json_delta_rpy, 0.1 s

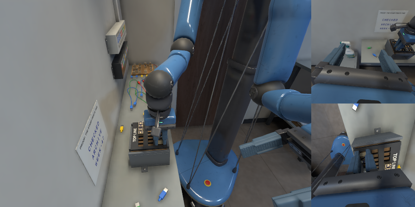R 465 182 123, 0 0 -100, 93 -36 0, 17. L 402 455 292, 84 -33 -42, -43 -89 -16, 94. Base. Camera 620 515 552, -32 -74 -59, -91 42 -3

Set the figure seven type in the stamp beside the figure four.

{"right": {"position": {"x": 0.3, "y": -0.7, "z": -2.3}, "rotation": {"roll": 0.0, "pitch": 0.0, "yaw": -0.5}, "grip": 0.14}}
